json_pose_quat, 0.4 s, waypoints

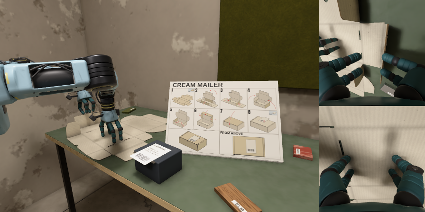R 476 -59 16, 1 1 -100, -1 100 1, 90, tips 19 -54 131, 19 52 131, -19 49 131, -19 -52 131. L 476 184 78, 0 -34 -94, -1 94 -34, 38, tips 19 26 112, 19 -28 112, -19 -28 112, -19 26 111. Base. Camera 90 -825 374, 65 71 -26, 73 -69 -4
{"right": {"position": [0.476, -0.059, 0.016], "rotation": [0.003, -0.005, 1.000, 0.003], "gripper": 0.090, "thumb": [0.019, -0.054, 0.131], "index": [0.019, 0.052, 0.131], "middle": [-0.019, 0.049, 0.131], "ring": [-0.019, -0.052, 0.131]}, "left": {"position": [0.476, 0.184, 0.078], "rotation": [0.001, -0.003, 0.985, -0.173], "gripper": 0.038, "thumb": [0.019, 0.026, 0.112], "index": [0.019, -0.028, 0.112], "middle": [-0.019, -0.028, 0.112], "ring": [-0.019, 0.026, 0.111]}, "base": [0.000, 0.000, 0.000]}

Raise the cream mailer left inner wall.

{"right": {"position": [0.476, -0.060, 0.002], "rotation": [-0.001, -0.005, 1.000, 0.008], "gripper": 0.088, "thumb": [0.019, -0.051, 0.131], "middle": [-0.019, 0.052, 0.131], "ring": [-0.019, -0.051, 0.131]}, "left": {"position": [0.477, 0.196, 0.079], "rotation": [-0.001, -0.003, 0.984, -0.176], "gripper": 0.042, "thumb": [0.019, 0.031, 0.114], "ring": [-0.019, 0.030, 0.114]}}
